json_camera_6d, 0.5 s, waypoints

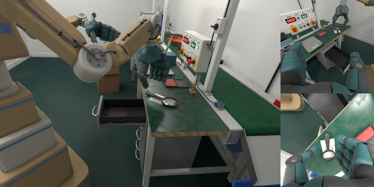R 59 -69 810, 7 84 53, 66 -44 61, 68, tips 0 -48 180, 43 45 184, 14 45 184, -14 45 184, -43 45 184. L -231 -363 1094, 72 66 -22, -61 46 -64, 156, tips 0 97 180, 43 -93 183, 14 -93 183, -14 -93 183, -43 -93 183. Camera 715, 5 -86 -51
{"right": {"position": [0.059, -0.069, 0.810], "rotation": [-0.748, -0.309, 0.587, 0.660, -0.440, 0.609], "gripper": 0.068, "thumb": [0.000, -0.048, 0.180], "index": [0.043, 0.045, 0.184], "middle": [0.014, 0.045, 0.184], "ring": [-0.014, 0.045, 0.184], "little": [-0.043, 0.045, 0.184]}, "left": {"position": [-0.231, -0.363, 1.094], "rotation": [0.320, -0.595, -0.737, -0.612, 0.464, -0.640], "gripper": 0.156, "thumb": [0.000, 0.097, 0.180], "index": [0.043, -0.093, 0.183], "middle": [0.014, -0.093, 0.183], "ring": [-0.014, -0.093, 0.183], "little": [-0.043, -0.093, 0.183]}}

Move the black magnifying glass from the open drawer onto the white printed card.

{"right": {"position": [0.022, -0.110, 0.790], "rotation": [-0.741, -0.269, 0.615, 0.632, -0.587, 0.506], "gripper": 0.070, "thumb": [0.000, -0.050, 0.180], "index": [0.043, 0.046, 0.184], "middle": [0.014, 0.046, 0.184], "ring": [-0.014, 0.046, 0.184], "little": [-0.043, 0.046, 0.184]}, "left": {"position": [-0.231, -0.363, 1.094], "rotation": [0.320, -0.594, -0.738, -0.610, 0.466, -0.640], "gripper": 0.156, "thumb": [0.000, 0.097, 0.180], "index": [0.043, -0.093, 0.183], "middle": [0.014, -0.093, 0.183], "ring": [-0.014, -0.093, 0.183], "little": [-0.043, -0.093, 0.183]}}
